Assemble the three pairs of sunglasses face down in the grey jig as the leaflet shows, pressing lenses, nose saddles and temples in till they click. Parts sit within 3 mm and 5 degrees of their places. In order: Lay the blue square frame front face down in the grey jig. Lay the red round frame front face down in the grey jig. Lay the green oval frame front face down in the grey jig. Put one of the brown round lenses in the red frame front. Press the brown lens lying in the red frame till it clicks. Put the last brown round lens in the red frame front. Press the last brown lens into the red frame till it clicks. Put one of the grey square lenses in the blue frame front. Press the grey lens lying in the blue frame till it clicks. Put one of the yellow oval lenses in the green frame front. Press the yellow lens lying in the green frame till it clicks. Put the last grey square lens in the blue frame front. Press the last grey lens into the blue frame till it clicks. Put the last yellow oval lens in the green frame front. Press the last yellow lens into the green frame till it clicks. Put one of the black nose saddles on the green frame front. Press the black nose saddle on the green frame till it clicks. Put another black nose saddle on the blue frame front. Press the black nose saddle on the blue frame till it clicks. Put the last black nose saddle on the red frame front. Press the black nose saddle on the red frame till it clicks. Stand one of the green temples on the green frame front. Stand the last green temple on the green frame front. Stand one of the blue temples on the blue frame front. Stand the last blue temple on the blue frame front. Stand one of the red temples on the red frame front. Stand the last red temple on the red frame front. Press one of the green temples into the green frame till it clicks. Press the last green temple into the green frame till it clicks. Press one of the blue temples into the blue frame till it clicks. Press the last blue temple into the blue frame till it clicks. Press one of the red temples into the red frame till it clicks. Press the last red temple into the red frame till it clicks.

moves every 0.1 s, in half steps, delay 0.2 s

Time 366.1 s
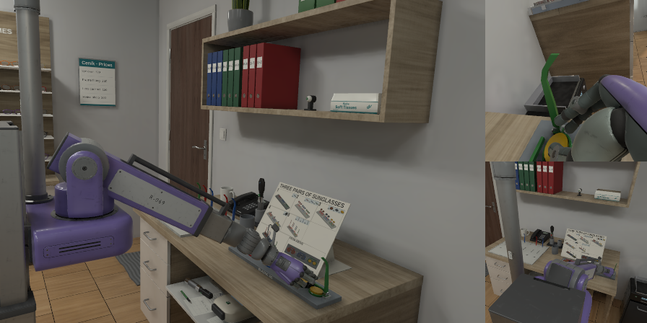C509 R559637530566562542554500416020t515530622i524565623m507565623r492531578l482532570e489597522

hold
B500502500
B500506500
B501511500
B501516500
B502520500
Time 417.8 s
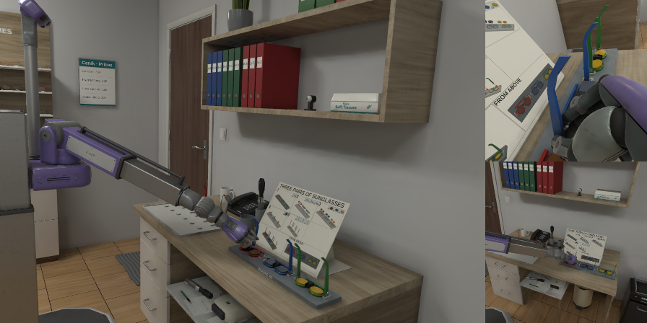C509 R518634595562564545557502418002t516539622i523559622m508553623r492529564l483531556e447596603

R515504454
R506502479
hold
R498498502
hold
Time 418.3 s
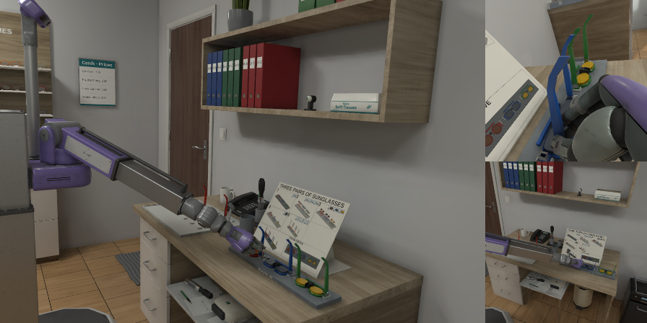C509 R522636584566562543555499417002t516539622i523559622m508553623r492529564l483531556e450599594

hold
Rt497509496i500499500
R499498504
R497498506
hold
R498496502
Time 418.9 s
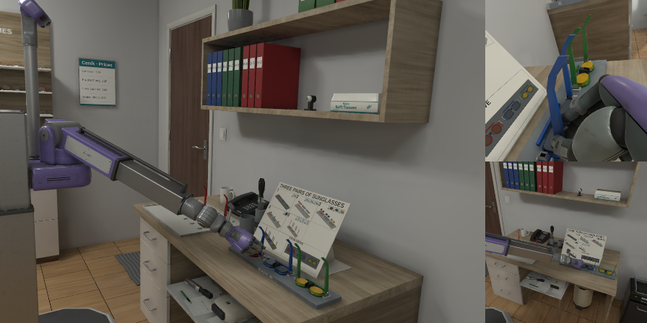C509 R522636584566562543555499417002t516539622i523559622m508553623r492529564l483531556e450599594

hold
hold
R507500507492496497500
R516500513487490494500
R523500518481486490500
R525500519482484489500
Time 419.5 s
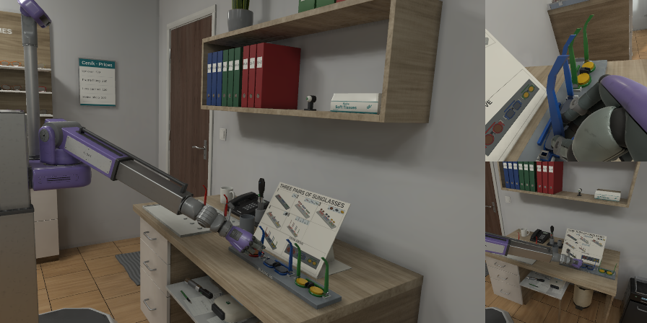C509 R523636585566562542557496418002t516539622i523559622m508553623r492529564l483531556e451600595

R525500521480484488500
R523500518482486489500
R516504513487490492500
R509510508
R501512504498498498500
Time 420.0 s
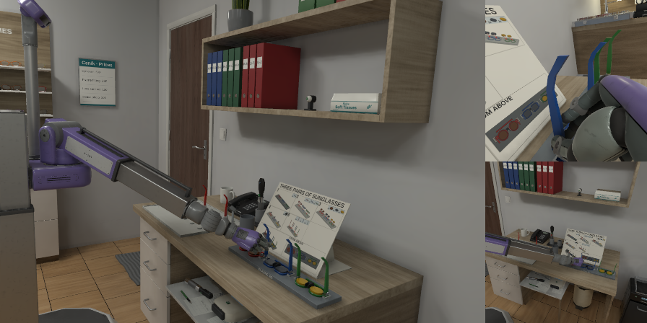C509 R529637590566563541565479427002t516539622i523559622m508553623r492529564l483531556e455605596

R500512502
hold
hold
hold
Rt498507498m498493497r500500499
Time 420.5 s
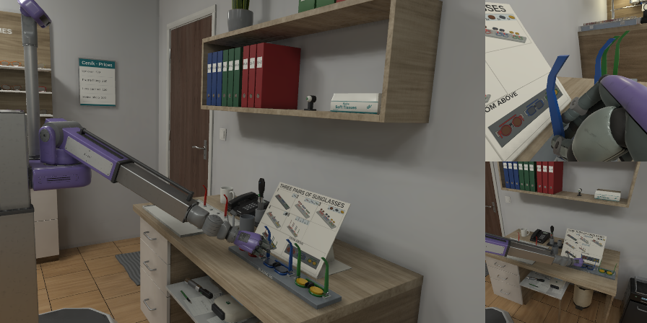C509 R530639590566563541566477428002t516539622i523559622m508553623r492529564l483531556e455608596

R498500502t499502499i500499500m499498499
Rt500499500i500501500m501500500r499500500l499500500
R498502500m501501500r499500500l499500500
R500500500t499499500i500501500r500500499l501500500
R496498499t499499500i500502500m500501500r501500500l501500500
R477494490t499497500i500504500m500503499
R459492478t499492499i500508500m500509499r500500503l500500502
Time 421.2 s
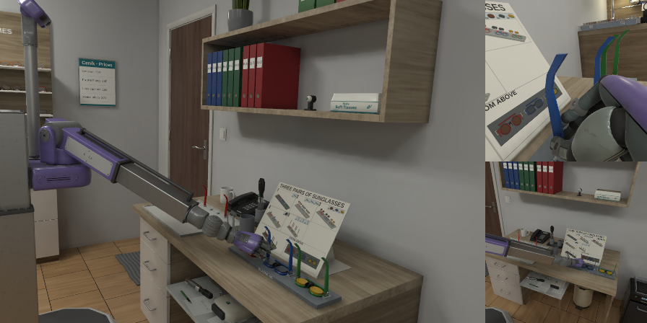C509 R529640590566563541566477428005t516537622i523560622m508555623r492529564l482531556e455608596

R453490481502500500500t499494500m499510500l500500508
R456490498506502503500r499502509l500500507
R447484535513506508500m499503500l500501509
R435480567518510513500i500499501r499501504
R432476593519510516500m499500500r500501503l500501505
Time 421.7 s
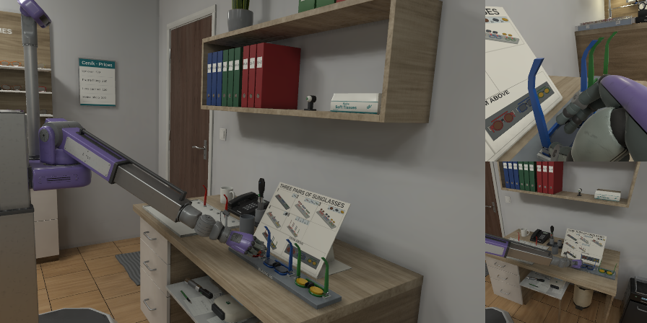C509 R520638588566563542565480427022t515530622i523568622m507565623r492530571l482530563e445605596

R438478605519510516500i500498500r500501503l500502504
R451482611518508513500i500497499r500501503l500501502
R463486615516508511500l500501502
R472488619515506509500
R478490620513504506500
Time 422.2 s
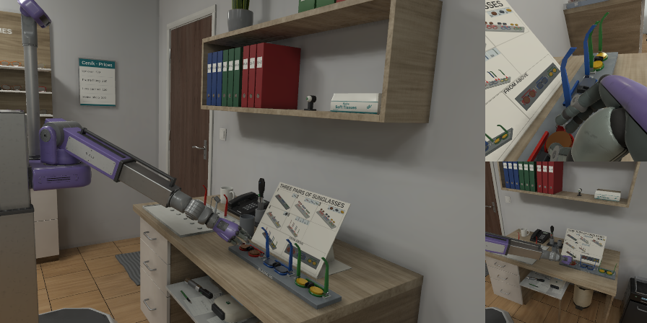C509 R506634611562563546560499420020t515530622i523565623m506565623r492531578l482532569e433596618

R480492620511504506500
R480496620509504506500
R476498622507504505500
R472502621506502503500
R468504618504502503500
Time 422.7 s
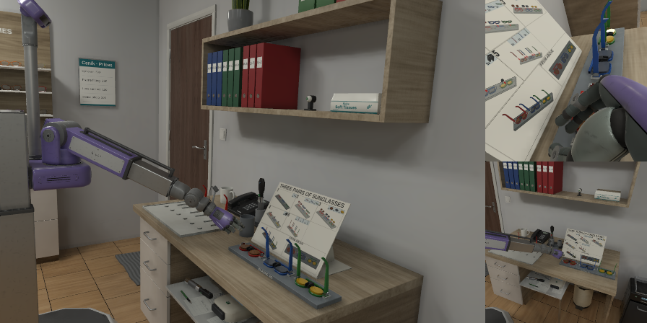C509 R501632640561562549556509418020t515530622i523565622m506565623r492532578l482532570e429592643

R464508617504500503500
R461512615
R457514614
R457514612
R455516614
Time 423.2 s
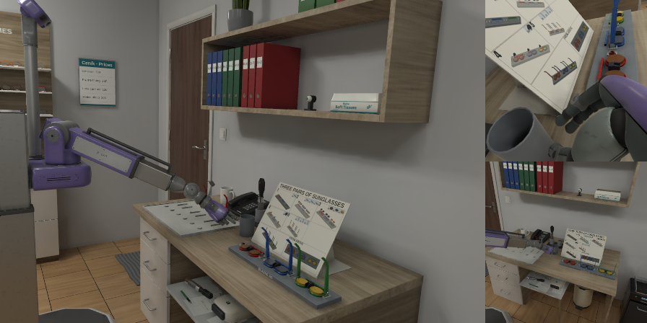C509 R492635669561562550555512417020t515530622i523565622m506565623r492532578l482532570e421593667

R455516612
R455516614
R455516612
R455516610
R458516608
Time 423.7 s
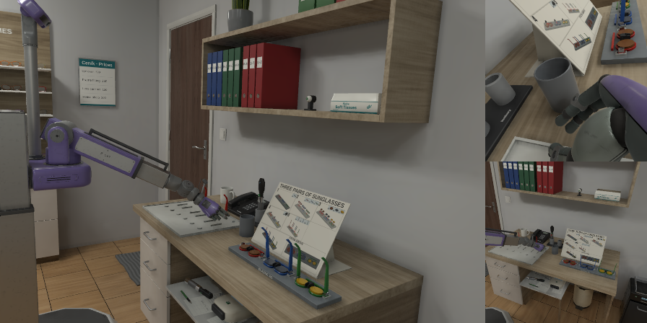C509 R482638696561562550555512417020t515530622i523565622m506565623r492532578l482532570e411596690

R460514605
R466512585
R475508560
R486504530
hold
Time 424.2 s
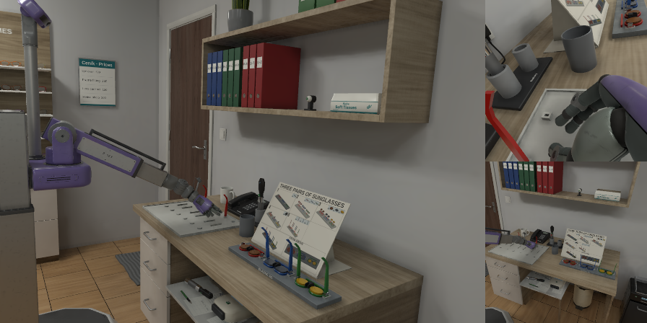C509 R472642720561562550555512417020t515530622i523565622m506565623r492532578l482532570e404599708

hold
hold
hold
hold
R501498496
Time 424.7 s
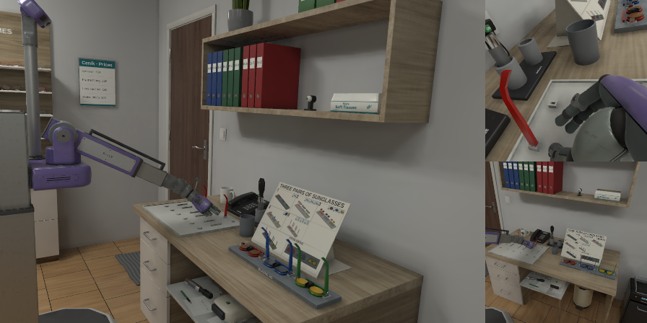C509 R471643723560562550555513418020t515530622i523565622m506565623r492532578l482532570e404599709

hold
hold
hold
R516504511500502498500
R533508522502504498500
R546508529
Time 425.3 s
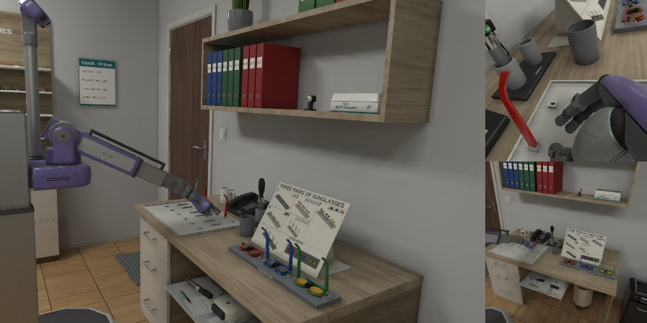C509 R472643723561562550555513417020t515530622i523565622m506565623r492532578l482532570e405600710

R544504528502502498500
R538500523
R527498517
R515498509
hold
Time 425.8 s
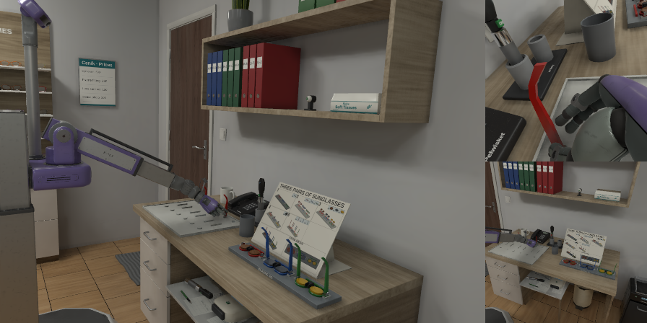C509 R482644729562561550554513417020t515530622i523565622m506565623r492532578l482532570e414602716

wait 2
Rt500504500m500496500
Rt500505500i500498500m500495500
Rt500505500m500495500
Rt500505500i500498500m500495500
Rt500504500i500498500m500495500
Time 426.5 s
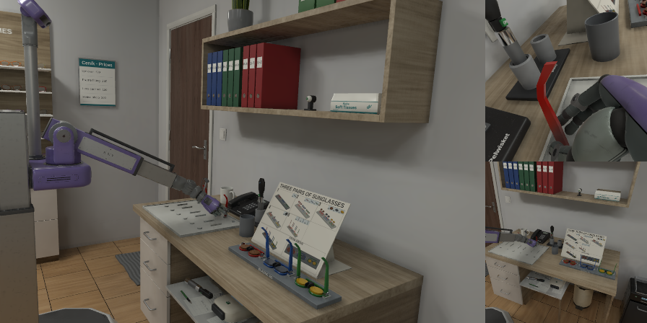C509 R483644730562560550554513417014t515534622i523564622m506561623r492532578l482532570e414602716

Rt500504500i500498500m500495500
Rt500505500i500498500m500495500
Rt500500499i500498500m500499500
Rt500500499i500497499m500500499
Ri500496499
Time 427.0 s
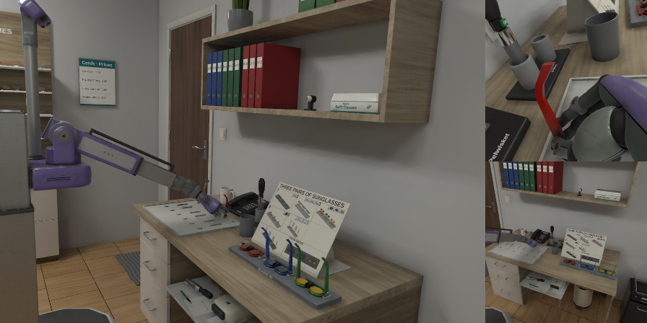C509 R483644730562560550554513417005t515538623i523561623m506556624r492532578l482532570e414602716

Ri500498500
Ri500501501
hold
Ri500498499
Ri500496499
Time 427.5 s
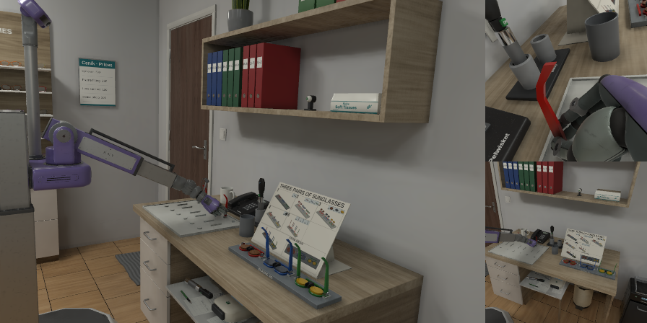C509 R483644730562560550554513417005t515537622i523559622m506557623r492532578l482532570e414602716

Ri500499500
Ri500503501
Ri500501500
Ri500496499
Ri500497499
Ri500502500
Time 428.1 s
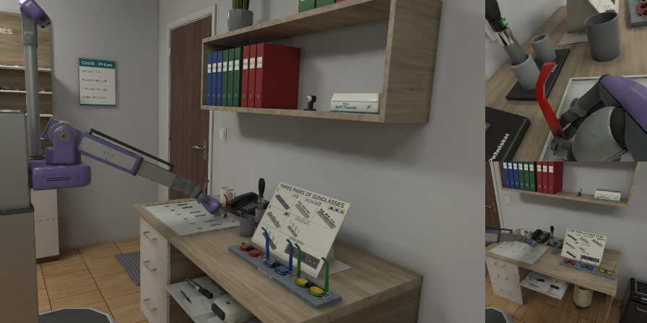C509 R483644730562560550554513417005t515537622i523558622m506557623r492532578l482532570e414602716

Rt500503499i500501500m500498499
Rt501508497i500498499m500496498r500499498l501500499
Rt501512496i499495499m499494498r500499496l501499496
Rt501511496i499495499m499494498l502499496
Rm499494497r500499496l502499496
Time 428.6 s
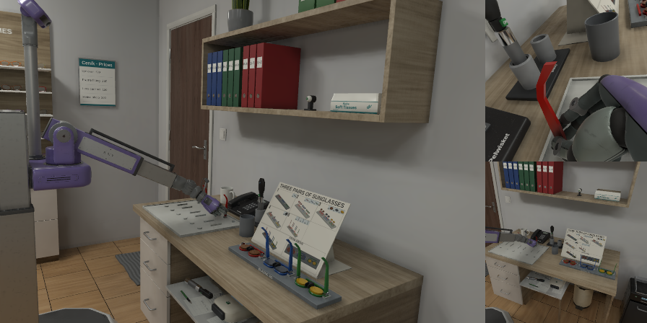C509 R483644730562560550554513417002t515539621i524556621m506556623r492531577l482532569e414602716

Rr500499496l502500496
Rm500494497r500499496l501499496
Rr500499496l501499496
R500498500498500500500r500499496l500499496
R498498502494500497500r500499496
R497496504491500494500r500499496
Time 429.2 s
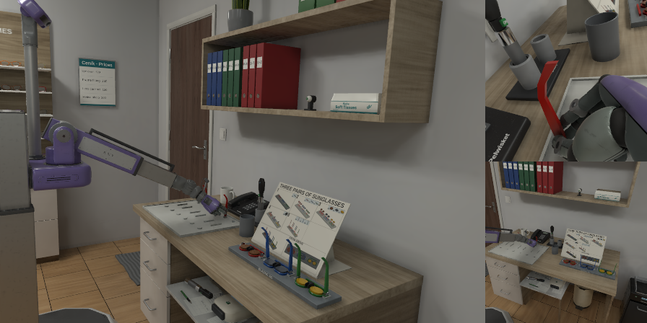C509 R483644730562560550554513417001t515540621i523556621m506556622r492529570l484530561e415602717

R495496503487500492500r500500496l500501499
R497492504487500492500
R498482502491500494500
R498472500494500497500r500500497l501500499
R499470492
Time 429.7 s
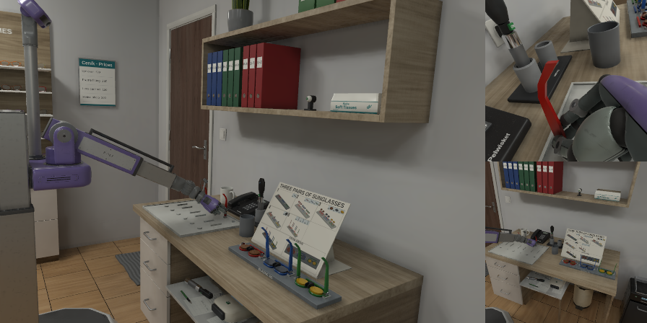C509 R482643731565561544554503416001t515540621i523556621m506556622r492529566l483531557e413603719

R502476476
R509478439
R515476409
R515476407
R511482427
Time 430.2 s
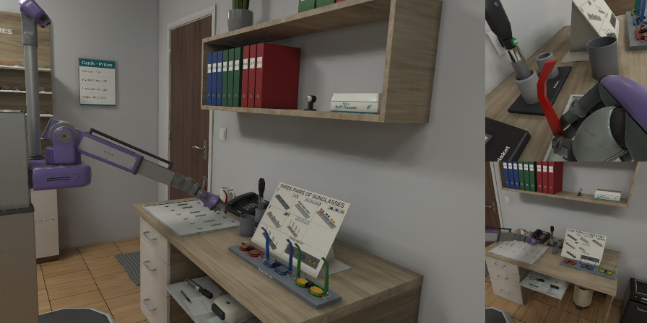C509 R483637723566562543554501416001t515540621i523556621m506556622r492529564l484530556e413598711

R506490458
hold
hold
hold
B498503500
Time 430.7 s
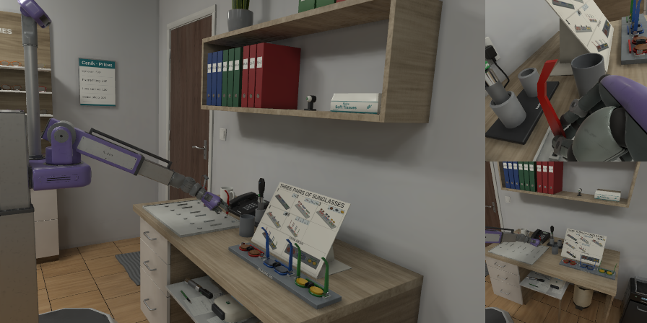C509 R485635711566562544555501416001t515540621i523556621m506556622r492529564l484530556e414596703

B492510500
B487517500
B487517500
B493510500
hold
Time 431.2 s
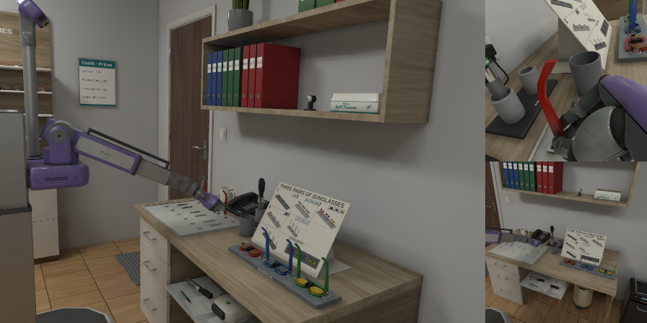C509 R479635713566562543554501416001t515540621i523556621m506556622r492529564l484530556e407596705

R505502497500500500500
hold
hold
R506496477
R517496450
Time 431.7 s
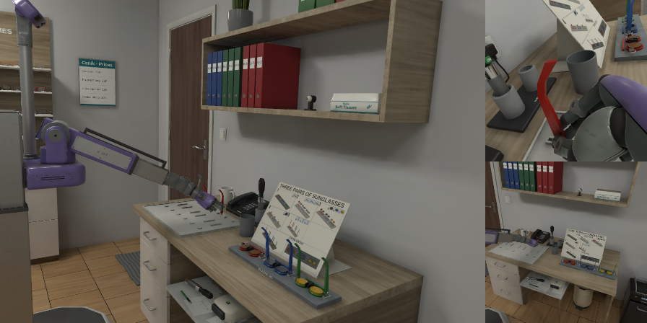C509 R478635714566562543554501416001t515540621i523556621m506556622r492529564l484530556e407596706

R527494422
R534492403
R537492389
R539492385
R539492385
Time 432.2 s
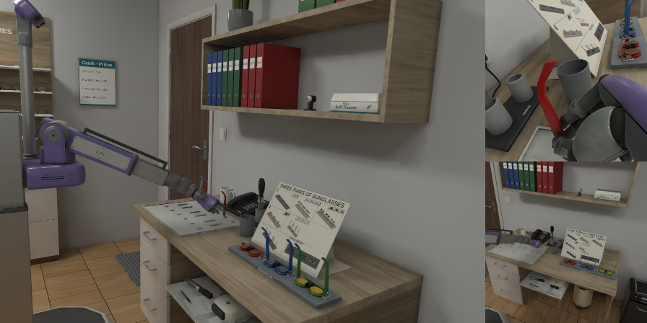C509 R484634698566562543555501416001t515540621i523556621m506556622r492529564l484530556e412595690

R539490385
R537492387498502500500
R537492385
R539492385
R539490385
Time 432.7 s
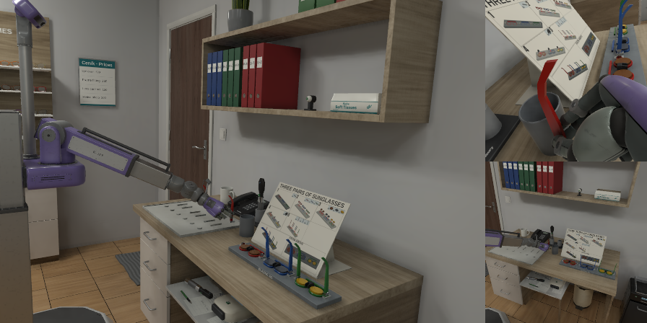C509 R493632671566562543554501416001t515540621i523556621m506556622r492529564l484530556e421594667

R537490387
R535492386500502500500
R533496384
R532498382
R530500381
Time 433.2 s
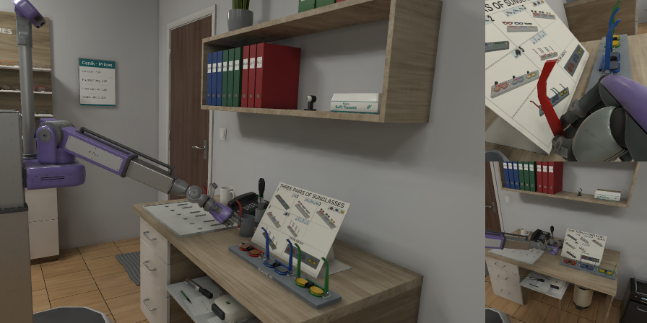C509 R503631643566562543554501416001t515540621i523556621m506556622r492529564l484530556e430594644

R528502381
R526508383
R525512385
R526516389
R526516393
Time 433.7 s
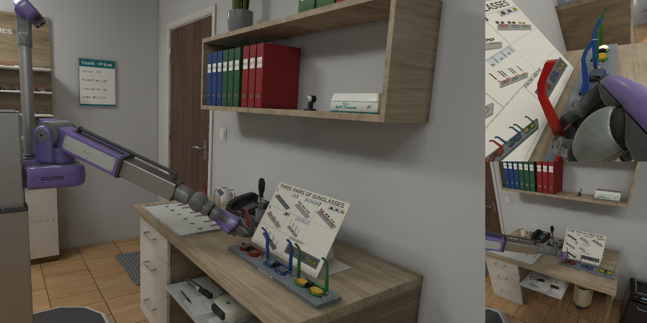C509 R510632615566562543554501416001t515540621i523556621m506556622r492529564l484530556e438596619

R520514414
R513510439
R505504470
R500500488
hold
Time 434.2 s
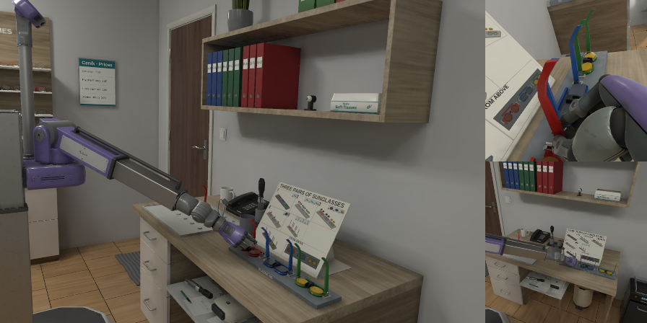C509 R516636594566562543554501416001t515540621i523556621m506556622r492529564l484530556e444599603

hold
R500498502
hold
Rt500509497i499495499
R500498502
R499498504
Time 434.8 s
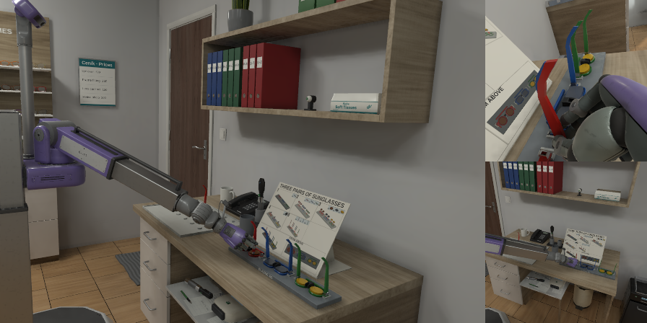C509 R516636593566562543554501416001t515539621i523556621m506556622r492529564l484530556e444599603

hold
R498498502
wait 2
R516500513
R532500524502502498500
R540502528
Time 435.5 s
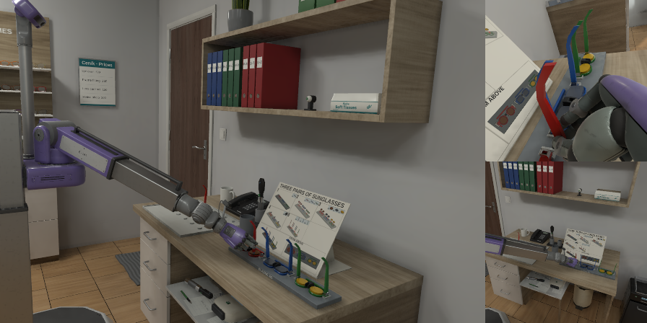C509 R516636594566562543554501416001t515539622i523555621m506555622r492529564l484530556e445599604

R533502522502502498500
R519504516
R509506508t501510496m500495498
R502510502
R498512500
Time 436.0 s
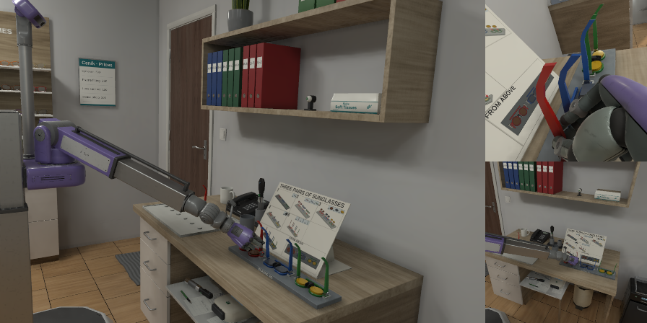C509 R523637599567561543553502415001t515539622i523555621m506555622r492529564l484530556e451601608

R498508502
hold
hold
hold
hold
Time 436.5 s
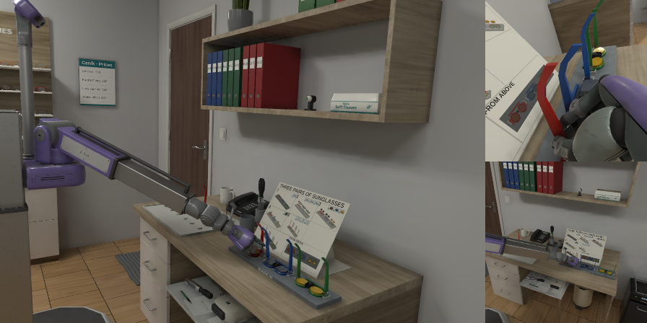C509 R524639599567561543553502415001t515539622i523555621m507556623r492529564l484530556e451603608

hold
R498496500
hold
hold
R498498500
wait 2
Rt501505498i500498499m500497499
R498500500t499500500i500499500m500500499r500499500
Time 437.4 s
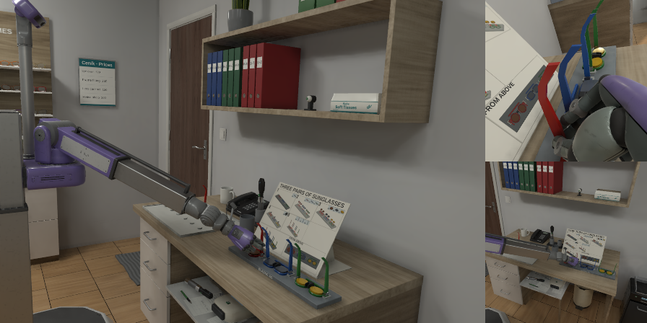C509 R523639599567561543553502415001t515539622i523555621m507556623r492529564l484530556e451603608

Rt500499500i500501500m500501500r500499500
R498500500r500501500
Rt500500499i500501500m500501500r500501500
R496498499t500499500i500502501m500502500
R477494490t500495500i500505501m500505500l500500501
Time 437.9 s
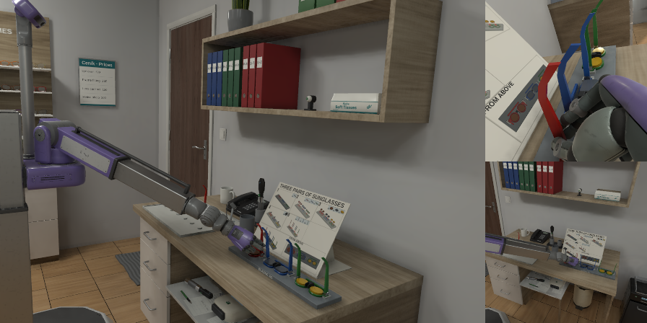C509 R523640599567561543553502415004t515537622i523556622m507557623r493529565l484530556e451603607

R461492479t500492500i500508501m500507500r499501504l499500505
R454492483t500494500r499501506l500499507
R461492503502498500500l499501509
R456488543504498503500r500501503l500501505
R447484578r500501503l500501503
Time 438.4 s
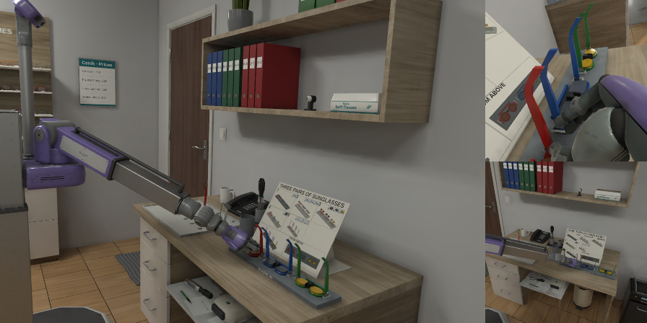C509 R516639596567561543553502415019t514530622i523564623m507565623r492530571l483530563e444602605

R443484601504498503500r500501503l500501502
R445486610504498503500r499501503l500501502
R451490613503498505500r499501503l500501502
R457492614l500501502
R463496615r500500502l500501502
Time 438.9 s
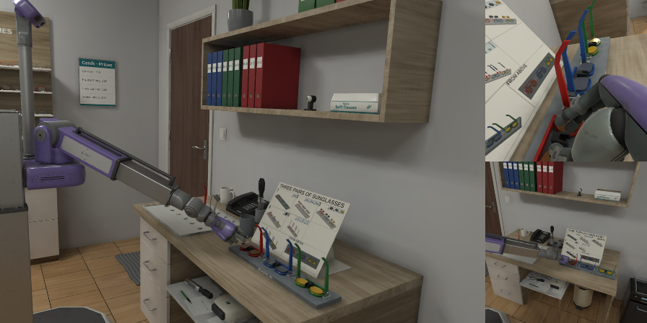C509 R503636619565561545554506416020t514530622i523565623m507565623r491531576l482532567e431598625

R466498618502498500500l500501502
R470498621
R472498621l500500502
R470500621l500500501
R466502618
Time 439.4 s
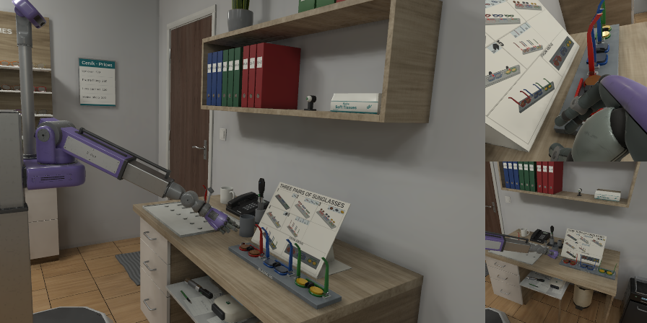C509 R495636647564561546554506416020t514530622i523565623m507565623r491531578l482533569e423596649

R462502617l500500501
R460502617
R456504616
R453504613
R449504613
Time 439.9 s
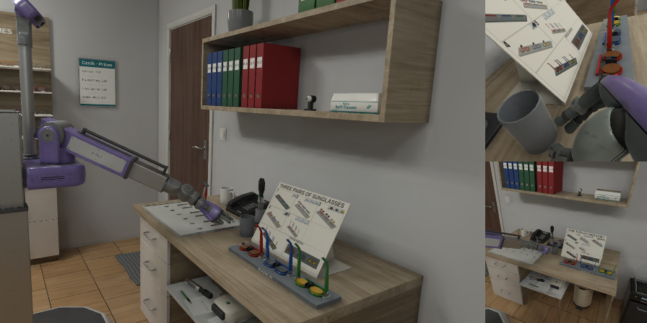C509 R486636676564561546554506416020t514530622i523565623m507565623r491531578l481532570e414596673

R448506608
R446506608
R444506608
R444506608
R445506610
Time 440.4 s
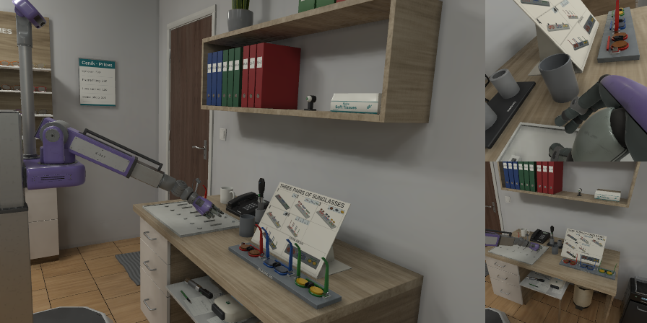C509 R473638702565561546554506416020t514530622i523565623m507565623r491531578l481532570e403597695

R446506608
R446506608
R444506608
R446506608
R446506608
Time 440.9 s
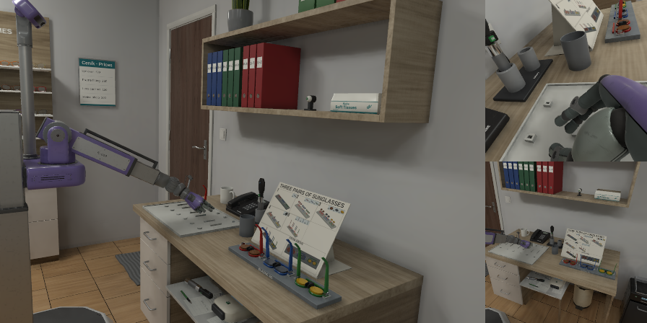C509 R460639729565561546554506416020t514530622i523565623m507565623r491531578l481532570e392599717

R446506608
R446506608
R446506608
R446506606
R449504600
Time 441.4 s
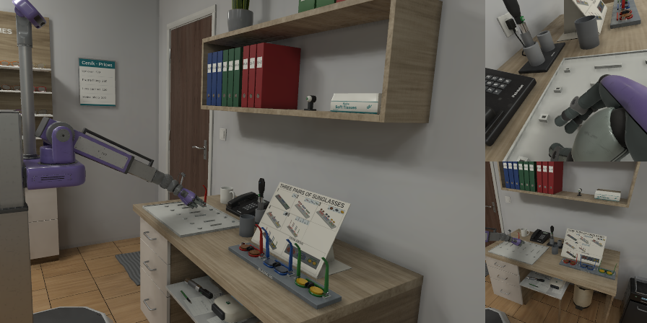C509 R447641756565561546554506416020t514530622i523565623m507565623r491531578l481532570e381601739

R459502582
R471502556
R485500528
hold
R500498500
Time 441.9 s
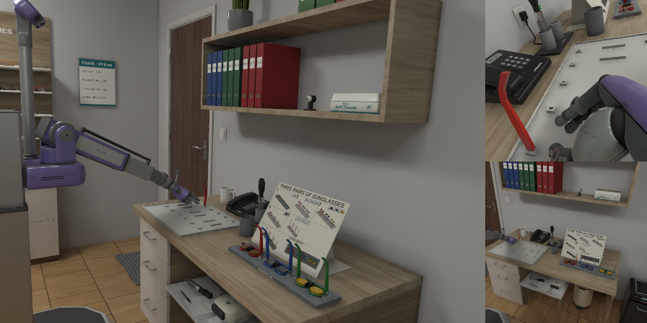C509 R438642773564561546554506416020t514530622i523565623m507565623r491531578l481532570e374602755

R500498498
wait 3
R501500494
hold
hold
R500498498
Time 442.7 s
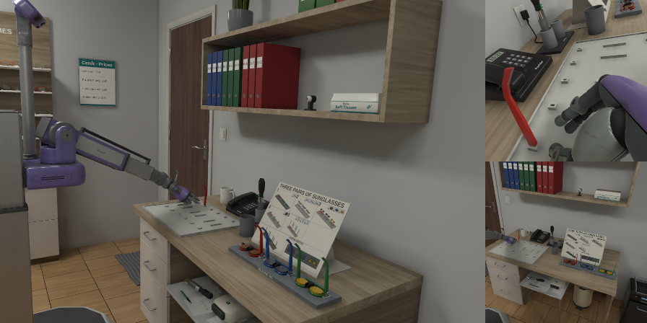C509 R438642773564561546554507416020t514530622i523565623m507565623r491531578l481532570e374602755

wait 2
R519500508504500503500
R538504517505500505500
R552506526507500505500
R552506528508500503500
R543502522
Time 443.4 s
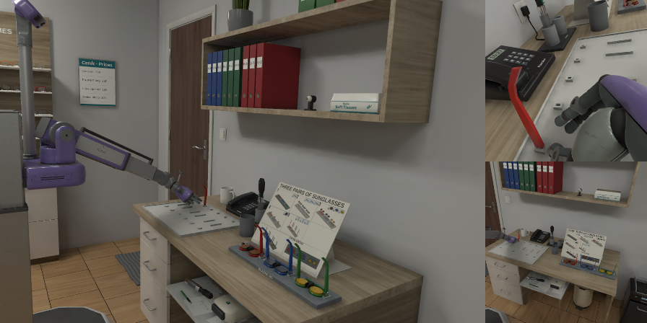C509 R444643776563561548554510416020t514530622i523565623m507565623r491531578l481532570e380602757

R530498516
R515496509
hold
hold
hold
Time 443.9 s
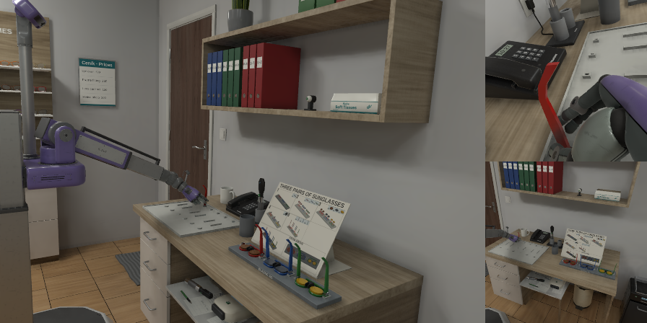C509 R450644780562561549554512417020t514530622i523565623m507565623r491531578l481532570e387603761

Rt501503500i500495499m500497500
Rt501505500i500493499m500495500
Ri500495499
Rt500504500m500495500
Rt500503500i500497499m500495500
Rt500503500i500496499m500495500
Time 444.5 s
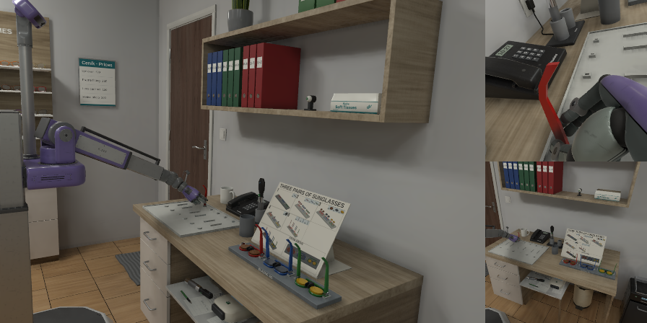C509 R450644780562561549554512417009t515535622i523558622m507559623r491531578l481532570e387603761

Rt500504500m500495500
Rt500504500i500503501m500495500
Rt500499500i501500500m499500500
Ri500497499
hold
